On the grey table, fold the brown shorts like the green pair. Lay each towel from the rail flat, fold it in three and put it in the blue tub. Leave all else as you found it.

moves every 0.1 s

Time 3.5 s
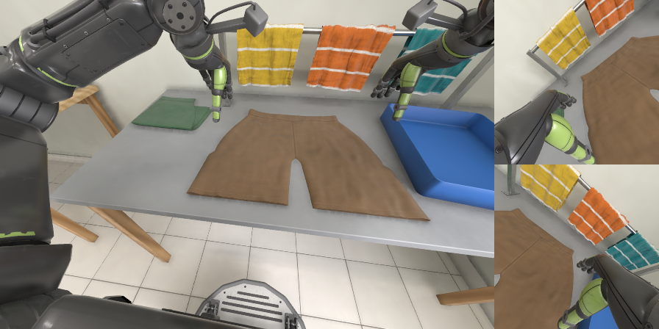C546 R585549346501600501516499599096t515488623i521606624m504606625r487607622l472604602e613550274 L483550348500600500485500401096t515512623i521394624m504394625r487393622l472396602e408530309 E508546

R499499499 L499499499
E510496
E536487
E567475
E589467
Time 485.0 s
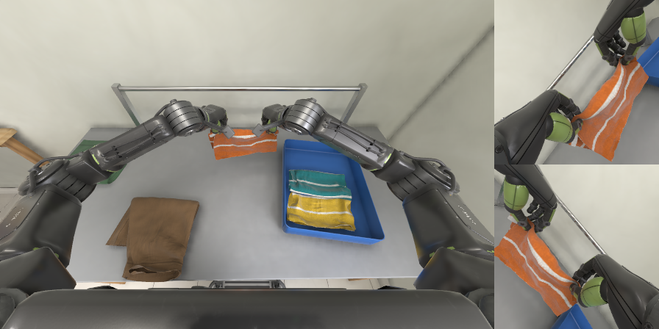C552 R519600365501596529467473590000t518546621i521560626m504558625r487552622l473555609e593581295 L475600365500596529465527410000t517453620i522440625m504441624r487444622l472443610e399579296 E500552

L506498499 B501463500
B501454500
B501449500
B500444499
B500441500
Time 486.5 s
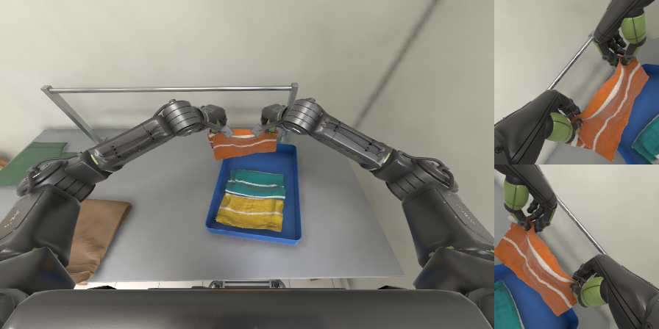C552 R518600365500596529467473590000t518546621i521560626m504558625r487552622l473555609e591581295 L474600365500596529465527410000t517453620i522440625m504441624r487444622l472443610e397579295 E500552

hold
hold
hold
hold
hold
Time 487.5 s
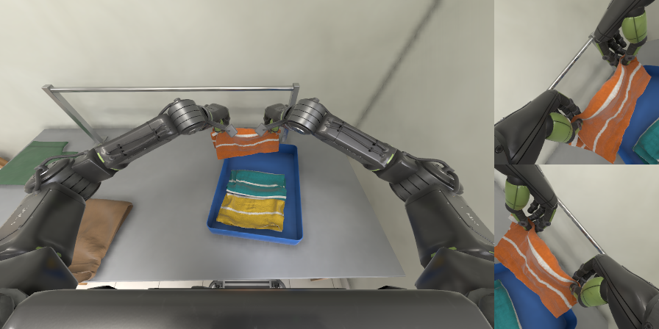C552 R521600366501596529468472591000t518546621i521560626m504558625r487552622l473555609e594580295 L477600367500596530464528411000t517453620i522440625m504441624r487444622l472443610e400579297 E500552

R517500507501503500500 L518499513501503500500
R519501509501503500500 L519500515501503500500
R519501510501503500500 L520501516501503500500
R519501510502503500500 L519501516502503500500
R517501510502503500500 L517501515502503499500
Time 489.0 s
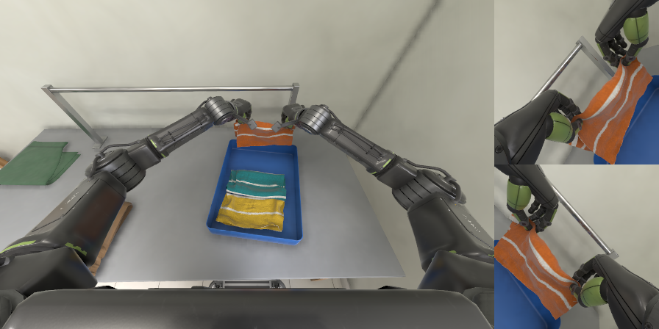C552 R539611385506593536480466592000t518546621i521560626m504558625r487552622l473555609e596584291 L496611392505593535452534419000t517453620i522440625m504441624r487444622l472443610e422581306 E500552

R500513507 L500513506e506504500
R499510503501500500500 L500510503501500499500
R499504501 L499504501
L499500499501500500500
hold
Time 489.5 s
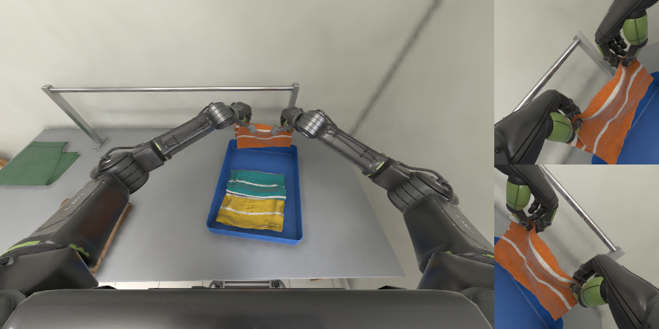C552 R539615386506593537480465591000t518546621i521560626m504558625r487552622l473555609e594587290 L496615393506593537453535419000t517453620i522440625m504441624r487444622l472443610e423583305 E500552

hold
R500499499
hold
hold
R499501499 L500500500
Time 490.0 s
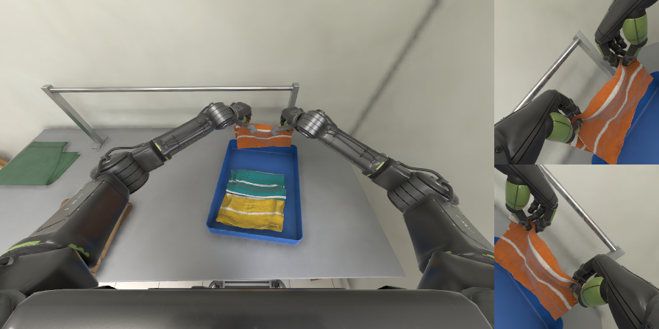C552 R539615387506593537480465591000t518546621i521560626m504558625r487552622l473555609e594587290 L496615393506593537453535419000t517453620i522440625m504441624r487444622l472443610e423583305 E500552

R499503499499500500500 L500502501499500500500
R499507499e498499502 L499504501498500500500
R499509499498500500500 L499505502
R499510499498500500500 L499507502498500500500
R498511499498500500500 L499509501
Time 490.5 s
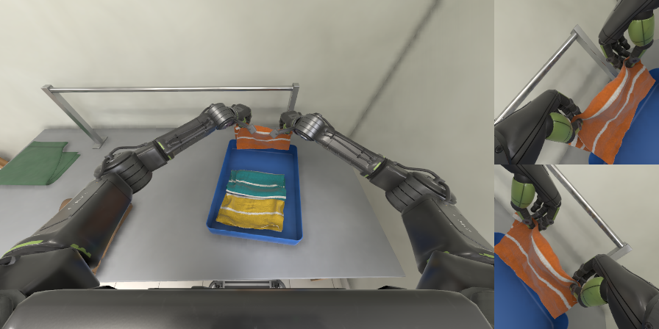C552 R539621387506594534480468592000t518546621i521560626m504558625r487552622l473555609e594587291 L496619395506594534453532418000t517453620i522440625m504441624r487444622l472443610e425583306 E500552

R499511499498500500500 L499509501498500500500
R499511499498500501500 L499509500498500501500
R499511499498500501500 L499509500498500501500
R499511499498500500500 L500510499
R499511499 L499510498499500500500
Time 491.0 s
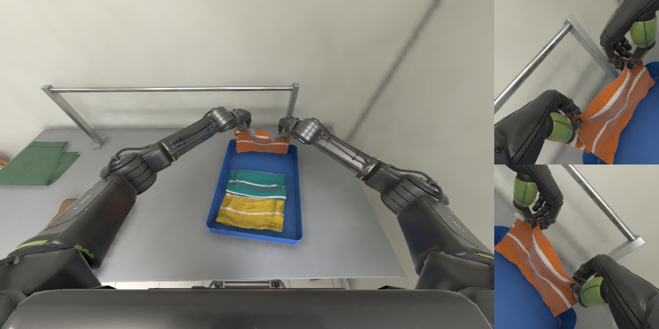C552 R539628387505595530480471594000t518546621i521560626m504558625r487552622l473555609e592589291 L496625395505595531452529417000t517453620i522440625m504441624r487444622l472443610e427584306 E500552

R499510498 L499510497
R499509498500500500500 L499512497
R500509498 L499512496499500500500
R500510498499500500500 L499512495
R499509497 L499511495
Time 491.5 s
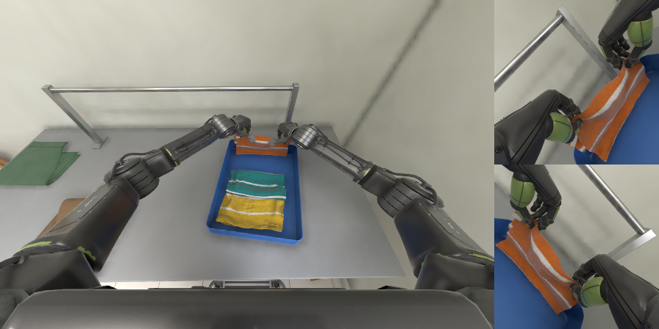C552 R539634386505596529480472594000t518546621i521560626m504558625r487552622l473555609e591591290 L495632394504596529452528417000t517453620i522440625m504441624r487444622l472443610e428587305 E500552

R499508497 L499511494
R499508497499500500500 L499510494499500500500
R499509495 L498509493
R499509494499500500500 L498509492499500500500
R498508492499500500500 L498509491499500500500
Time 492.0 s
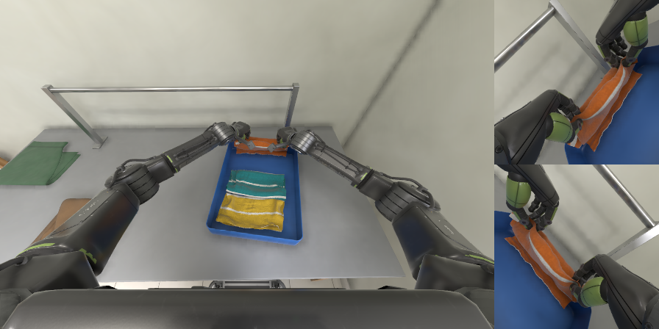C552 R539639384505596528480474594000t518546621i521560626m504558625r487552622l473555609e590594289 L495638391504596528452526416000t517453620i522440625m504441624r487444622l472443610e427591303 E500552

R498507491499500500500 L499508490499500500500
R499507489499500500500 L498508489498500500500
R498508488499500501500 L498508489
R498507489499500501500e502501498 L498507489499500500500e496502498
R498507489498500500500 L498507489499500500500
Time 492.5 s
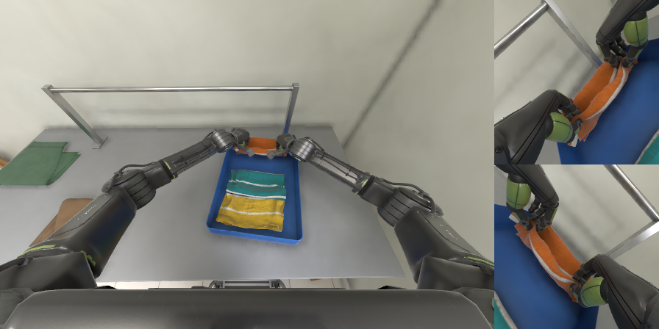C552 R538644379504597525480476595000t518546621i521560626m504558625r487552622l473555609e592596286 L494643385504597525452524416000t517453620i522440625m504441624r487444622l472443610e425593301 E500552

R498507489 L498508489498500501500
R498508488498500500500 L498508489
R499507489498500500500 L498507490498500500500
R498506490497500500500 L498507490497500500500
R498507490497500500500 L498507489497500500500
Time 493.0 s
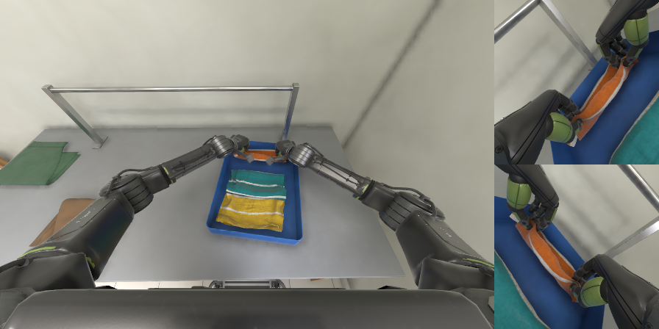C552 R537649373504598521480480596000t518546621i521560626m504558625r487552622l473555609e592597284 L493648380503598521452520415000t517453620i522440625m504441624r487444622l472443610e423596299 E500552

R498506490497500501500 L498507489497500500500
R498506489497500501500l500499500 L498507489497500501500
R498506489497500500500 L498506490497500501500
R499506490497500500500 L499506490497500500500
R499504491497500500500 L499505491497500500500
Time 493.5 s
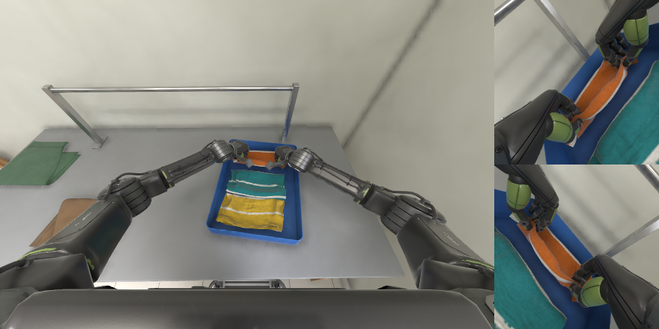C552 R536653368503599515480485597000t518546621i521560626m504558625r487552622l473554609e593599282 L493653375503599515452515414000t517453620i522440625m504441624r487444622l472443610e422597297 E500552

R499503493 L498504492
R499502495499500500500 L498503494499500500500
R499500497
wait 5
R499498499
hold
hold
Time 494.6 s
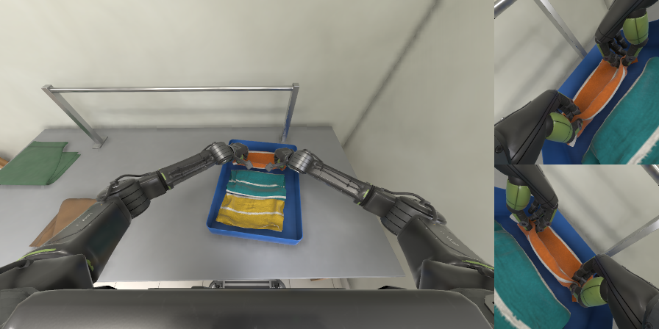C552 R536654366503599514480487597000t518546621i521560626m504558625r487552622l473554609e593599282 L492654373502599514452513413000t517453620i522440625m504441624r487444622l472443610e421598296 E500552

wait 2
R500500498 L500500497
R499502497 L499502496
R499503496499500500500 L499503496499500500500
R499503495 L499503496
R499504495 L499503495
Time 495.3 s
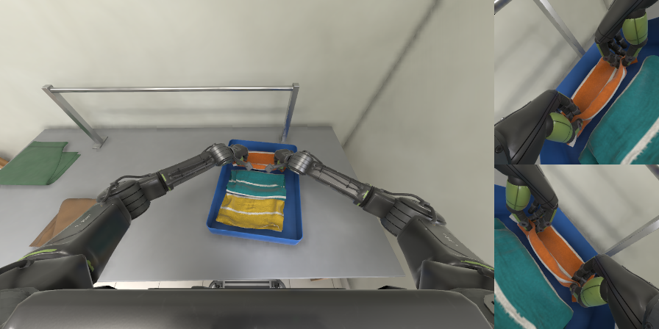C552 R535655365502599513480488597000t518546621i521560626m504558625r487552622l473554609e593600281 L492655372502599513452513413000t517453620i522440625m504441624r487444622l472443610e421599296 E500552

R499504495 L499504495
R499503496499500501500 L499503496499500501500
R499502496 L499502496
R500501497 L500501497
hold
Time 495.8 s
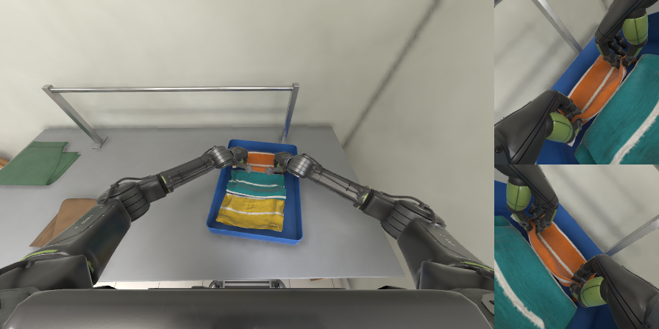C552 R535657363502599512480488597000t518546621i521560626m504558625r487552622l473554609e593601280 L492657370501599512452511413000t517453620i522440625m504441624r487444622l472443610e420600295 E500552

hold
hold
R499498499498500500500t500516492i499483494r500501500l500501500 L499498499498500500500t501486493i499514495l500499500
R499497498495500500500t499505497i500490496m500498498r500505500l499505500 L499498498495500500500t499498499i499507498m500500499r500496500l500496500
R500497497494500500500t498489502i500501499m500505500r500511500l500508500 L499498497494500501500t498513503i499498500m500495501r500491500l500491500
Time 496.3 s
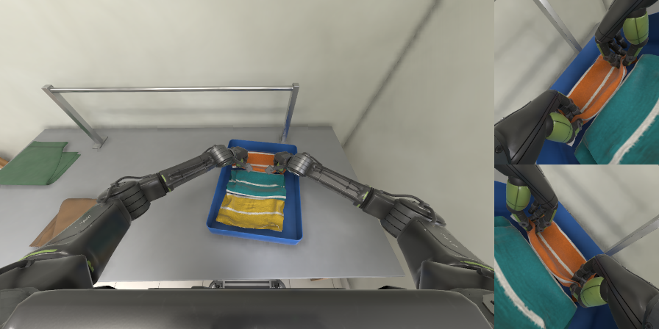C552 R535657363501600509481492598000t518545621i521560626m504558625r487554622l473555609e593600281 L492657370502600508452508413000t517453620i522440625m504441624r487444622l472441610e421599296 E500552

R500498497494500501500t497486503i500503500r500508500l499509500 L499497497494500501500t498518504i499495500m500494501r500491500l500491500
R500498498494500501500t497479503i500511500m500511501r500511500l500510500 L499497498494500501500t498522504i500490501m500491502r500491500l501492500
R499497498494500501500t499489501i500507500m500505500r500506500 L499497498494500501500t499512502i500494501m500495501r500495500
R499497497494500500500t500491500i500508500m500507500r500509500l501509500 L500497497494500500500t500508500i500494500m500494500r500494500l500494500
R499497497494500500500i500504500r500505500 L500497497494500500500
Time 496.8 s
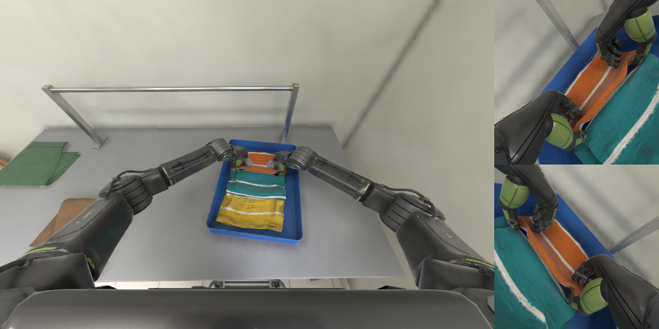C552 R535656362500600497481503598027t515526624i521568625m504567625r487568622l472569610e593598284 L491657368500600497452497412029t515475625i521432626m504432625r487431622l473430610e423596298 E500552

R499497497494500501500 L499497497494500501500
R499498497494500501500 L499497497494500501500e505492507
R500498498494500501500 L499497498495500501500
R500497498494500501500 L499497498495500501500
hold
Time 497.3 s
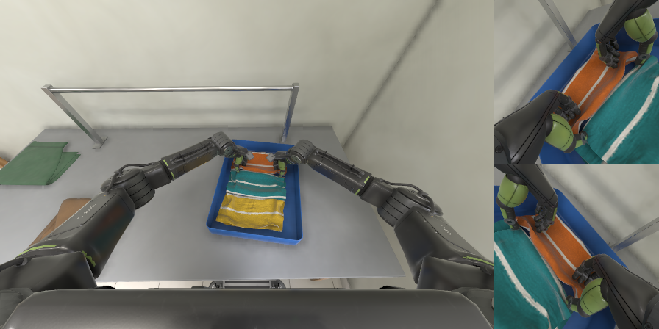C552 R535656360498599485481514597033t515523624i521571625m504571625r487571622l473573609e591596286 L491656367498599486452486413033t515477624i521429625m504429625r487429622l472427610e425593301 E500552

L500498499499500500500
hold
hold
R500494498501500499500e501495503 L499494498501500500500
R500487498502500499500 L499488498502500499500
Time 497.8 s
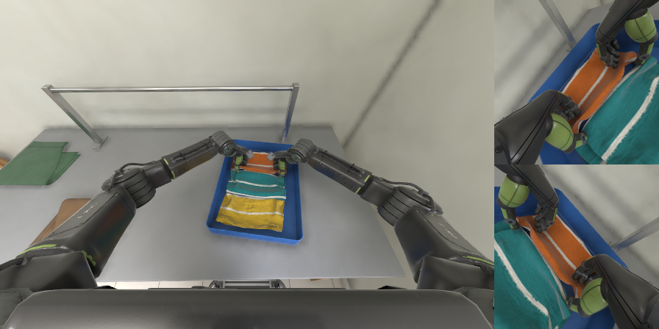C552 R535655360498599485481514597033t515523624i521571625m504571625r487571622l473573609e592595287 L491655367498599485452486413033t515477624i521429625m504429625r487429622l472427610e425592301 E500552

R500480498503501500500 L499481498503500499500
R499476497503500500500 L498476497504500500500
R500472496504500499500 L497471496504500500500
R503470495505500499500 L495470495504500499500
R505468493504500499500 L492469495504500499500
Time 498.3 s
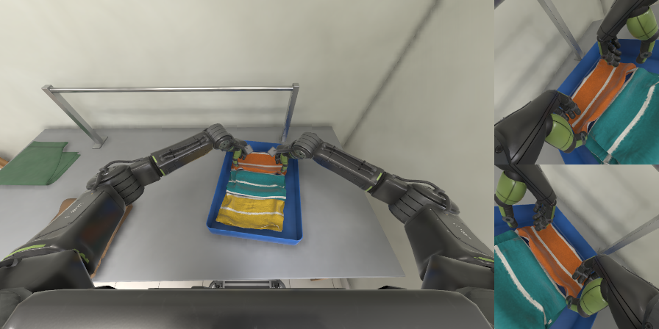C552 R535642359499600492481507598033t515523624i521571625m504571625r487571622l473573609e597591286 L490642366499600492452493413033t515477624i521429625m504429625r487429622l472427610e418589301 E500552

R507468491504500499500t500499500i500501500m500502500r500502500l500502500 L490468494504500499500t500501500i500499500m500499500r500499500l500498500
R509470490504500500500 L488470493504500499500
R510473489504500500500t500494500i500505500m500506500r500506500l500506500 L487473492504500500500t500505500i500495500m500494500r500494500l500494500
R509476489503499499500 L486476492503500500500t500505500m500495500e483489497
R509478490503499499500t500494500i500505500m500505500r500505500l500505500 L486479491503499500500t500506500i500495500m500495500r500495500l500495500
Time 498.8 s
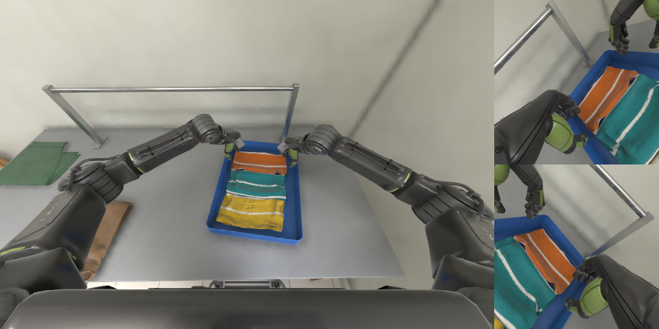C552 R540626354500600500481500598042t515518624i521575625m504576625r487576622l473578610e605586282 L484627363500600500452500412042t515481624i521425625m504424625r487424622l472421610e408584299 E500552

R509480490502498500500t500494500i500506500m500505500r500505500l500505500 L485481490503499500500t500506500i500494500m500495500r500495500l500495500
R509481489502498500500t500495500i500505500m500505500r500505500l500505500 L484481489502498500500t500505500m500495500r500495500
R509481489502498500500t500493500i500507500m500507500r500507500l500504500 L482481488502498500500t500507500i500493500m500493500r500493500l501496500
R509482489502498500500m500505500l500504500e513488492 L481482487502498499500l501496499
R510483488502498500500t500492500i500507500m500507500r500507500l500507499 L480483485502498500500t500508500i500492500m500493500r500493500l500492499
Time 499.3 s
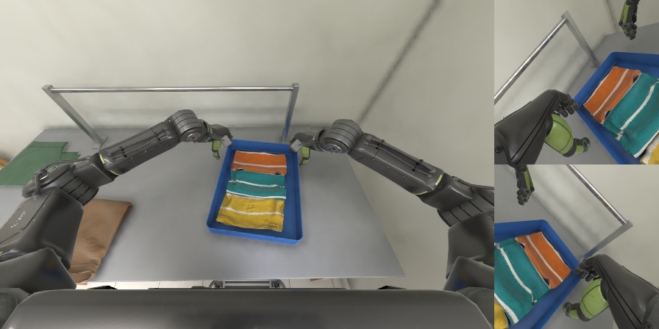C552 R546616349501600505477496597059t515510624i521584625m504584625r487585622l472586610e612580277 L474616357501600505455505411059t515490624i521416625m504416625r487415622l473415610e397581294 E500552

R510484488502498500500t500495500m500504500r500504500l500505499 L479484484502499500500t500505500i500496500m500496500r500496500l500495499
R510484488502498500500t500493500i500507500m500507500r500507500l500506498 L478484483502499500500t500508500i500493500m500493500r500493500l500495499
R510485488502498500500 L477486482501498500500t500505500i500496500l500497499
R511487487502498500500t501493500i500507500m500507500r500507500l500506498 L476487481501498500500t500507500i500493500m500493500r501493500l500494498
R511488487502498500500 L475488480502498500500m500495500
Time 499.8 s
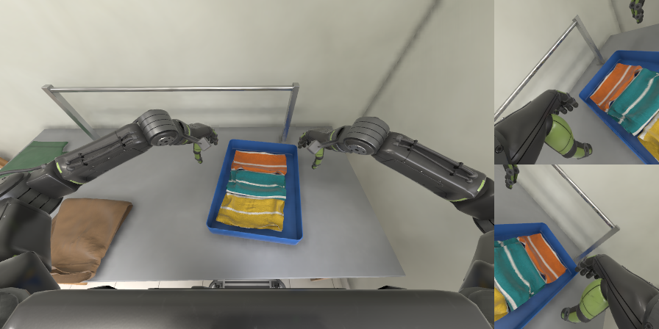C552 R552608342501600509474492596077t515501624i521593625m504593625r487594622l472595607e619574269 L462608348501600509458508410077t515499624i521407626m504407625r487406622l472407608e385576285 E500552

R511489487502499500500t500493500i500506500m500506500r500506500l500505498 L474490478502498500500t500507500i500493500m500493500r500493500l500493497
R511491486502499500500t500495500i500505500m500505500r501505500l500505498 L473491478502498500500
R511493487502498500500t500494500i500504500m500507500r501506500l500506497 L474493479502498500500t501506500i500496500m500494500r500494500l499494497e477483471
R510495488502498500500t500495499i500505499r500505500l500504498 L476495481t501505499i500495499m500494500r500495499l500496498e479484471
R508496491t500495499i500505499m500506500r500506499l499505497 L481496485501499500500t501505499i500495499m500494500r500494499l500496498
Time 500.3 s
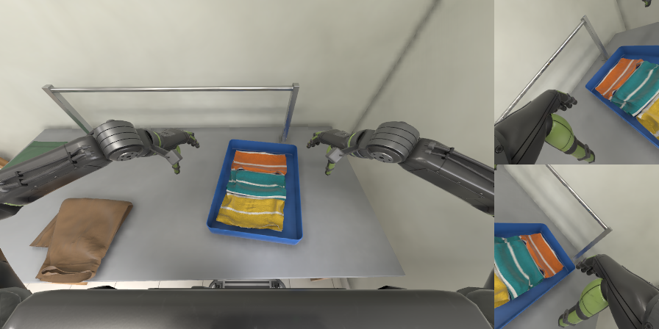C552 R558604336500599513471488595096t515491624i521602625m504603625r488603622l472602604e625568260 L448604338500599513461512409096t515509624i521398625m504398625r488397622l472398604e372569270 E500552

R505498493501499500500 L487498489t500503499i500496499
R503499496 L493499495r500498500
Rr500501500l500502499 L498500498500500500500
hold
L500499499
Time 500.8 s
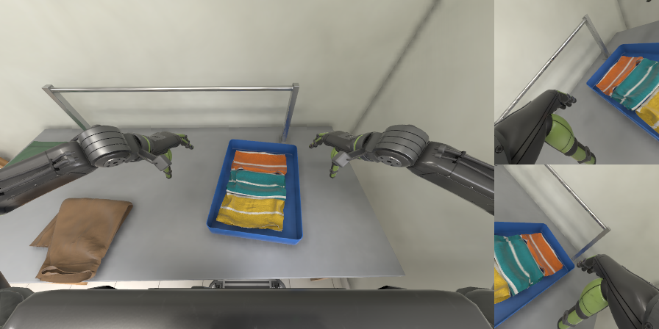C552 R559604334500599514470487594096t515488623i521606624m504606625r488607621l472603603e626567257 L444604335500599514462513408096t515512623i521394624m504394625r487393621l472396602e370567265 E500552

hold
hold
hold
hold
hold
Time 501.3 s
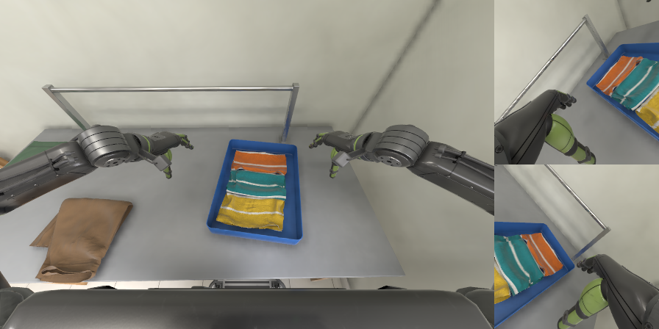C552 R559604334500599514470487594096t515488623i521606624m504606625r488607621l472604602e626567257 L444604335500599514462513408096t515512623i521394624m504394625r487393621l472396602e370567265 E500552

hold
hold
hold
hold
hold
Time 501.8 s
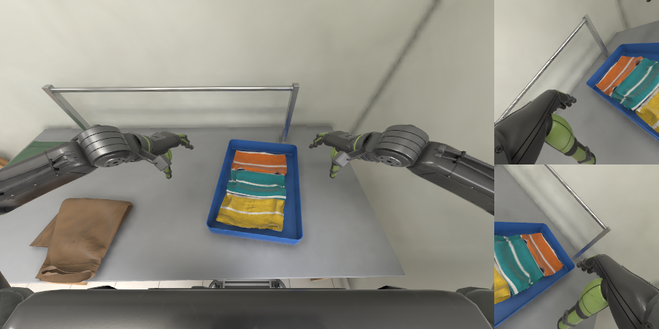C552 R559604334500599514470487594096t515488623i521606624m504606625r488607621l472604602e626567257 L444604335500599514462513408096t515512623i521394624m504394625r487393621l472396602e370567265 E500552

done
